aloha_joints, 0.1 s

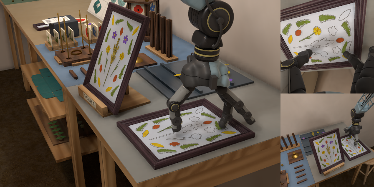R joints 28 52 12 98 -18 36 5, 694 -221 36, -7 0 -100, 98 -16 -7, 102, tips 0 -61 176, 30 125 156, 0 64 178, -30 125 156. Torso joints 617. Camera 252 -1013 560, 30 85 -44, 93 -36 -4
[0.482, 0.910, 0.212, 1.706, -0.321, 0.633, 0.083, 0.67, 0.000, -0.061, 0.176, 0.030, 0.125, 0.156, 0.000, 0.064, 0.178, -0.030, 0.125, 0.156, 0.617]

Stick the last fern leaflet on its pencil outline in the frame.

[0.482, 0.910, 0.212, 1.705, -0.321, 0.633, 0.083, 0.65, 0.000, -0.062, 0.176, 0.030, 0.126, 0.156, 0.000, 0.061, 0.178, -0.030, 0.124, 0.156, 0.617]
